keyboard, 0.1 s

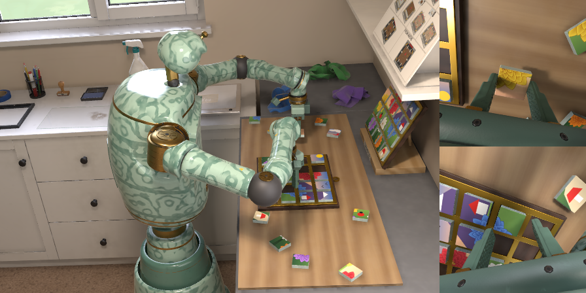R 133 1027 1494, 0 100 -1, -86 0 -52, 58. L 215 1025 1867, 0 100 -1, 10 1 99, 46. Base. Camera 1099, -4 50 87, 100 8 0

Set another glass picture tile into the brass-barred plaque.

R> a16 f1 s14 q8 L> a2 f1 s25 q1 x2
